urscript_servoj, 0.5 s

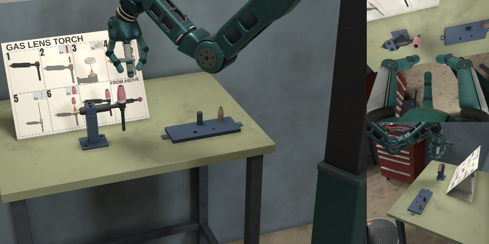R joints -10 35 93 7 -93 171, 578 101 1098, -7 -3 -100, -92 -38 7, 42, tips 0 -29 152, 25 14 152, -26 15 152. Torso joints 823. Base. Camera -671 1143 1771, 62 -63 -46, -72 -70 -2
servoj([-0.1767, 0.6195, 1.6155, 0.1244, -1.6177, 2.9763])
rq_move(182)
set_thumb([0.000, -0.029, 0.152])
set_index([0.025, 0.014, 0.152])
set_middle([-0.026, 0.015, 0.152])
set_torso([0.823])
set_base([0.000, 0.000, 0.0000])

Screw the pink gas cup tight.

halt
